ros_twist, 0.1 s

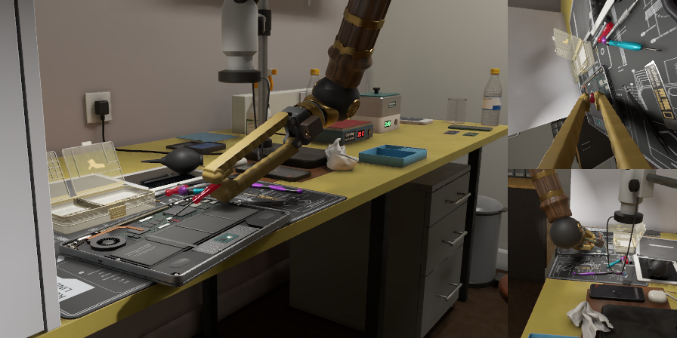R 806 -147 58, 28 87 -40, -12 -38 -92, 12. Camera 305 569 274, 51 -84 -22, -86 -52 0

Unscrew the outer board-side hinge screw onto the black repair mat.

twist: {linear: {x: -0.002, y: 0.002, z: 0.018}, angular: {x: 0.00, y: 0.00, z: 0.00}}
gripper: {position: 0.000}
